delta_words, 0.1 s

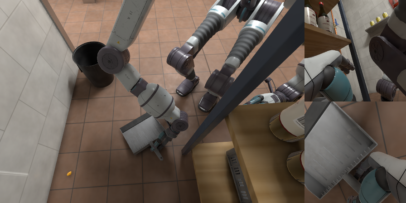R 6 908 196, -69 36 -63, 28 93 23, 38, tips 22 29 153, 30 89 154, 6 86 154. L 404 631 309, -80 56 -19, 45 78 43, 119, tips 21 14 152, 30 -130 154, 6 -130 154. Camera 978, -1 87 49, 100 1 0

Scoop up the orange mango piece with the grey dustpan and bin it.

R right 3 up 7 away 5 tipnear 6 tipleft 5 close 4t500504500i500501500 L right 0t500500500i500500500m500500500
